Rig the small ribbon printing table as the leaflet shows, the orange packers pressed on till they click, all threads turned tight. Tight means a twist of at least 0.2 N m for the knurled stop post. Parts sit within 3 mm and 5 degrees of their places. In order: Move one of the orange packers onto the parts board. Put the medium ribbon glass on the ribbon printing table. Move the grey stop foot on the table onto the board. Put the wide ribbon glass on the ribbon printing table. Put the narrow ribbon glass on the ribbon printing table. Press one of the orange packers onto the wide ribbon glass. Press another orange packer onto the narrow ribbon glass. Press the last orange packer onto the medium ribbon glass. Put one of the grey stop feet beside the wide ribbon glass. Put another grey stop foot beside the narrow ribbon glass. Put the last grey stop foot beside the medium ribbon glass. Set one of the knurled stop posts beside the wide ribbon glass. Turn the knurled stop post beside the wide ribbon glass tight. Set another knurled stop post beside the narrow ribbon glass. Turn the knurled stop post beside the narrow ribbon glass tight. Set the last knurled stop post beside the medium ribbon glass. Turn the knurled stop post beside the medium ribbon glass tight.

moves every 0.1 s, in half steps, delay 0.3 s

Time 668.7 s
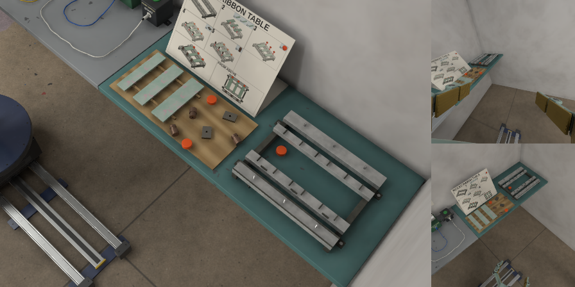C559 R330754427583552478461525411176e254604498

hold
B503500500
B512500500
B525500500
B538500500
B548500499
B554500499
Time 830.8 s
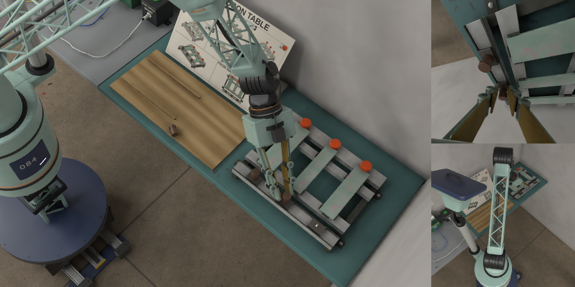C559 R561814406527576441591500542030e470653457

R517500451
R521500472
R520500498
R507500527
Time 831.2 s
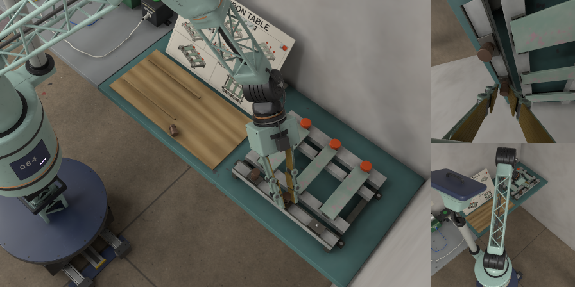C559 R564814399527577442591500542030e471654453

R490500541
R483498551
R483498549
R479498528
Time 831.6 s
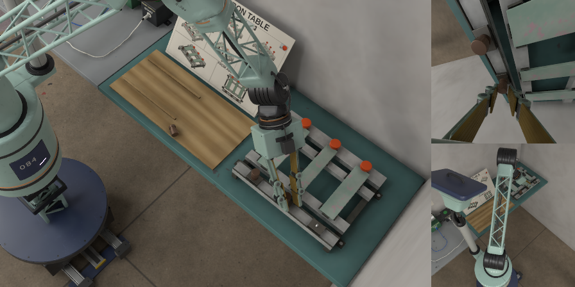C559 R565814399526577441591501541030e472655452

R480498502
R492500475
R510502459
R517502447
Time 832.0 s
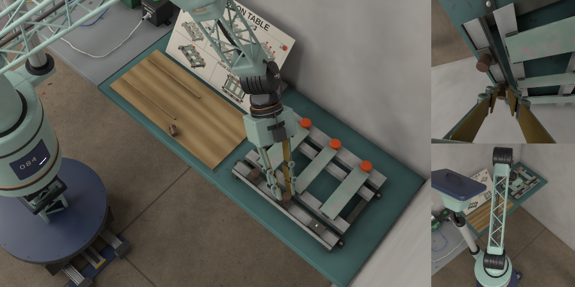C559 R561814406527576441591500542029e471653457

R517502451
R521500474
R520500498
R508500525
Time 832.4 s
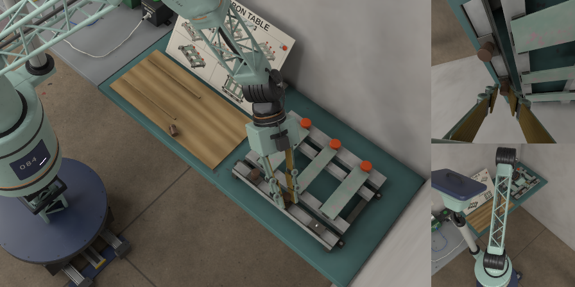C559 R564814399527577442591500542030e471654453

R490500541
R483498551
R483498549
R479498528
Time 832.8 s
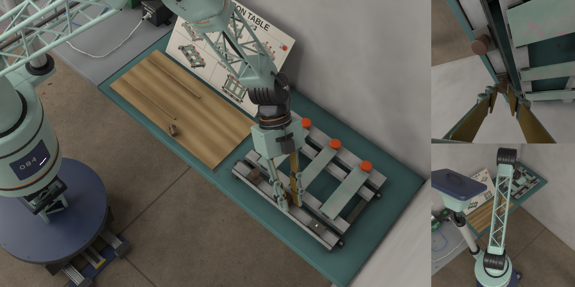C559 R565814399526577441591501541030e472655452

R480500502
R492500475
R510502459
R517502449
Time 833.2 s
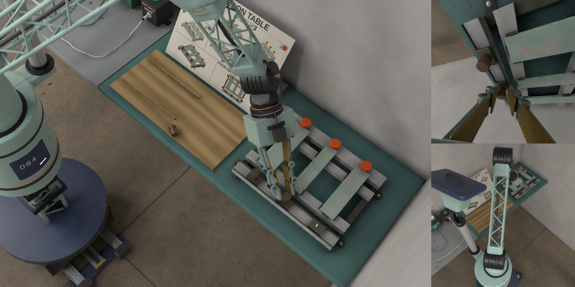C559 R561814406527576441591501542029e471653457

R517502451
R521500472
R520500498
R508500525
